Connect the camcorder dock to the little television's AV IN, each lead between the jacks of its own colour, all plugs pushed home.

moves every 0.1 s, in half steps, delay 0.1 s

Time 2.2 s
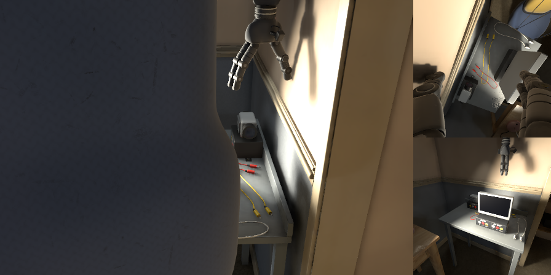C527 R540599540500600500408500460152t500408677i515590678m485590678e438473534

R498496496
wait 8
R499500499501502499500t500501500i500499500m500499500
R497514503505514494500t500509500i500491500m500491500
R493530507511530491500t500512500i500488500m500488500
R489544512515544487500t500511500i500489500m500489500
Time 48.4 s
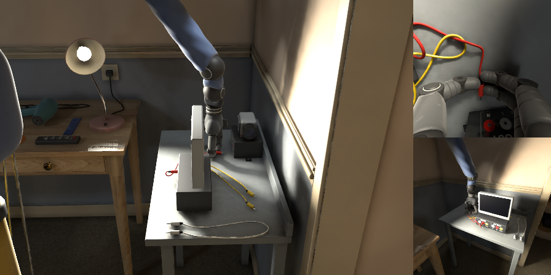C527 R507696594501600503514497599001t500485657i515505659m485512659e439520589

R498486496
R498474496i500494497m500492497
R498466496t500506497i500495497m500493497
R499462499
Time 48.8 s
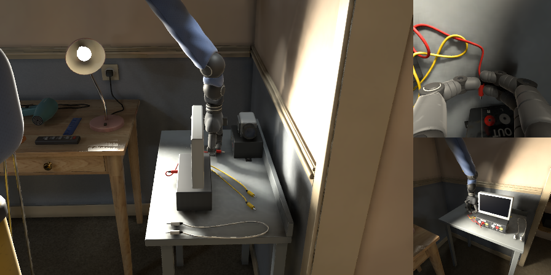C527 R507693594501600503514497599001t500485657i515505660m485513660e437519591

R499464499
R499476499
hold
hold
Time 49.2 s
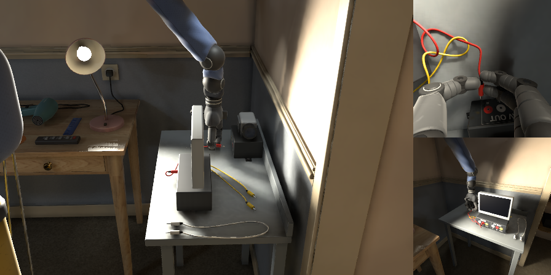C527 R507687594501600503514497599001t500485657i515505660m485513660e433516593

hold
R497488497507494495500
R496482499512486490500
R499484501515484489500
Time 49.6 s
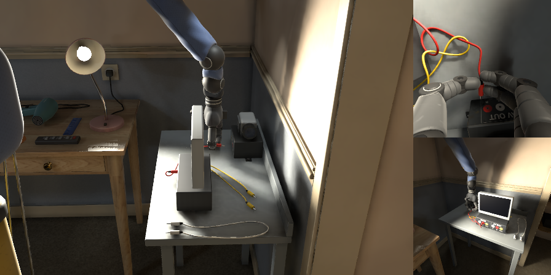C527 R507687594502600504512495599001t500485657i515505660m485513660e433515594

R503494506517484494500
R510506507514488499500t500507497i500494497m500492496
R513512507510492504500i500495497
R507508504506496505500
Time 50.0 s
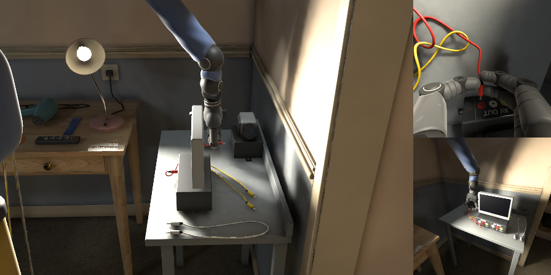C527 R508686596505599516500484599001t500485657i515505660m485513660e433515594

Ri500494497
hold
hold
hold
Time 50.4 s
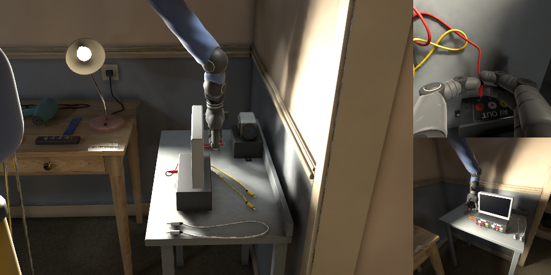C527 R508687596503598518500482598001t500485658i515505660m485513660e435517592

hold
hold
hold
hold
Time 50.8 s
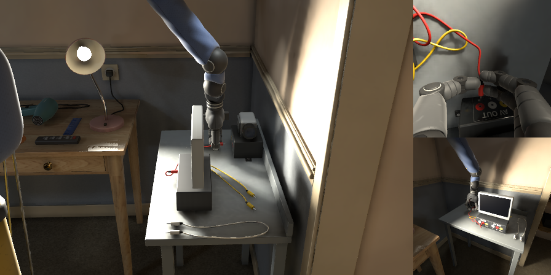C527 R508687596503598518500482598001t500485658i515505660m485513660e435517592

R501498499
R511498497
R522498496500500503500
R522498496
R518498498
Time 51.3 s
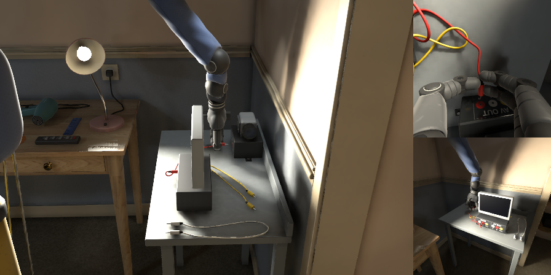C527 R511687596502598518500482598001t500485658i515505660m485513660e437518591

R511496500
R508496500
R506496500
R504498498
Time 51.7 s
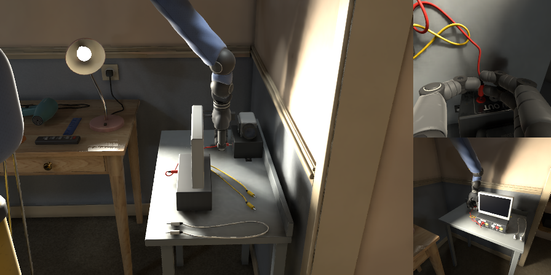C527 R514687596502598518500482598001t500485658i515505660m485513660e439519589

R503498497
hold
hold
R507496498
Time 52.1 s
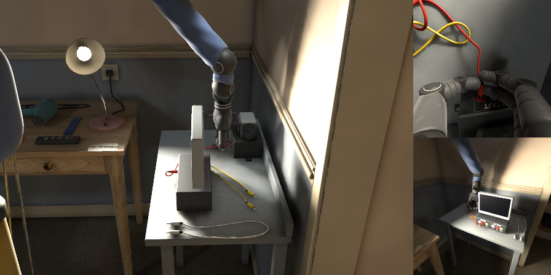C527 R515687596502598518500482598001t500485658i515505660m485513660e440520589

R514498499
R517498499508500500500
R517498499513498501500t500508496i500494496m500491496
R515496498503498500500t500509495i500493495m500490495
